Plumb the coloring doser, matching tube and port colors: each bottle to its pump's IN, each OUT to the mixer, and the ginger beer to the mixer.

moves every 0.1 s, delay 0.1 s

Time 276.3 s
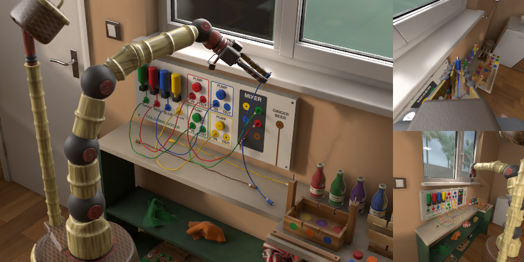C530 R558718715576565497498498400013e424690653

R481538515499486513500
R483531512498484511500
R485526508498483510500
R487522506498483509500
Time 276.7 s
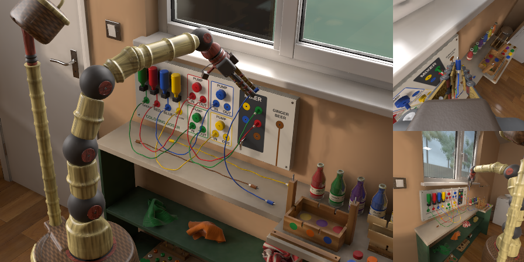C530 R550734722563577509519496402013e423690652

R488519505497482508500
R489517504497482507500
R489517503497482507500
R489516502496482507500
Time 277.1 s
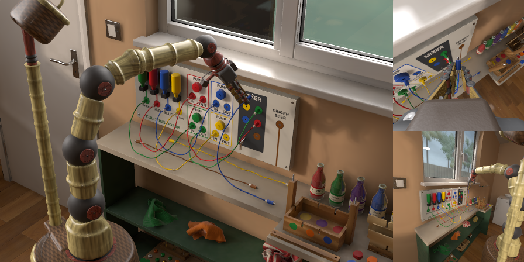C530 R545743724549584521544496410013e424690652

R490516502496482506500
R490517503497482506500
R490520504497483506500
R490526506496483507500
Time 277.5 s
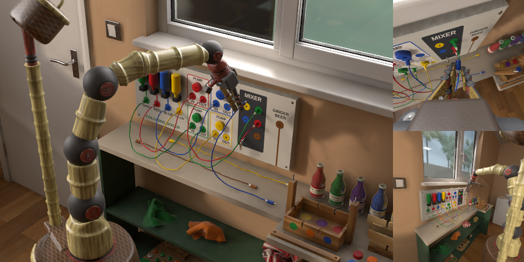C530 R540751726535590527567497426013e428691653

R491532509496483506500
R495541513498487504500
R499546517499493503500
R504543520499497502500
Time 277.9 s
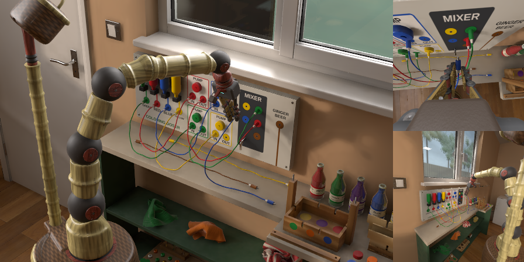C530 R538767731522593529581499442013e435694657

R508537522
R510524520
R509512515501500499500
R506502507
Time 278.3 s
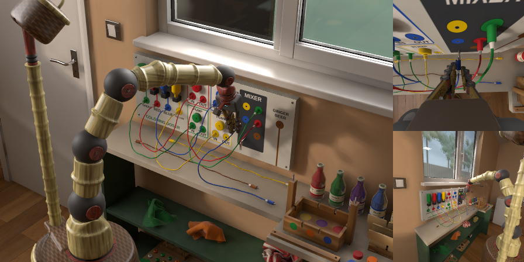C530 R541782741520594528582500443013e442698664

R502499501
hold
hold
hold
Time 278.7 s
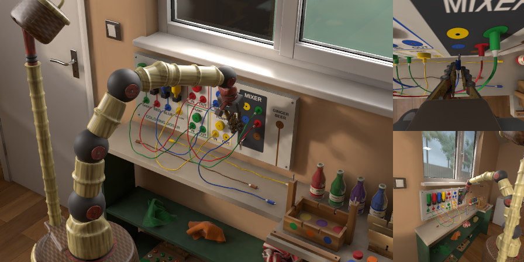C530 R542782742521594529582499443013e443698664

R503498504501500500500
R506497508
R507496509
R506495508
